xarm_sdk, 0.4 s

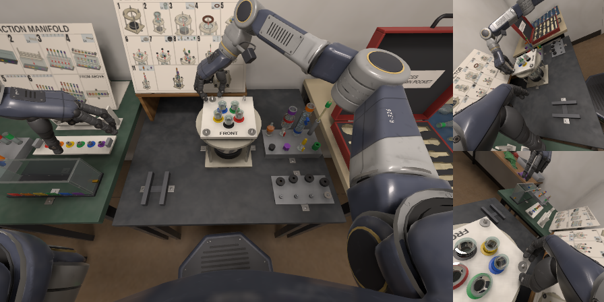R 578 3 173, 0 0 -100, -10 99 0, 31, tips 14 24 125, 24 69 126, 6 69 126, -10 41 65, -22 39 59. L 368 295 244, 0 -1 -100, -43 90 -1, 96, tips 15 11 123, 24 -105 124, 6 -105 125, -10 -40 66, -22 -39 59. Base. Camera 103 -5 568, 53 -5 -84, -8 -100 0
right.set_servo_cartesian([577.7, 2.9, 173.5, -179.9, 0.0, -174.0])
right.set_gripper_position(270)
right.move_thumb(14.4, 23.9, 124.6)
right.move_index(24.3, 69.4, 125.5)
right.move_middle(5.9, 69.4, 125.6)
right.move_ring(-9.8, 40.8, 65.2)
right.move_little(-21.7, 39.4, 59.0)
left.set_servo_cartesian([368.4, 295.5, 243.8, -179.6, 0.0, -154.2])
left.set_gripper_position(850)
left.move_thumb(15.1, 11.3, 123.3)
left.move_index(23.7, -105.1, 124.4)
left.move_middle(6.0, -105.1, 125.5)
left.move_ring(-9.7, -39.8, 65.7)
left.move_little(-21.6, -39.2, 59.3)
base.move(0.0, 0.0, 0.0)

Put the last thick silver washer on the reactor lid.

right.set_servo_cartesian([577.8, 3.1, 184.0, -180.0, 0.0, -174.0])
right.set_gripper_position(271)
right.move_thumb(14.6, 24.5, 124.6)
right.move_index(24.2, 69.5, 125.5)
right.move_middle(5.9, 69.5, 125.6)
right.move_ring(-9.8, 39.8, 66.0)
right.move_little(-21.4, 39.5, 58.8)
left.set_servo_cartesian([368.4, 295.6, 243.7, -179.6, 0.0, -154.2])
left.move_thumb(14.7, 11.3, 123.4)
left.move_index(23.6, -105.2, 125.0)
left.move_middle(6.4, -105.1, 125.4)
left.move_ring(-9.9, -40.0, 65.0)
left.move_little(-21.2, -39.0, 59.3)
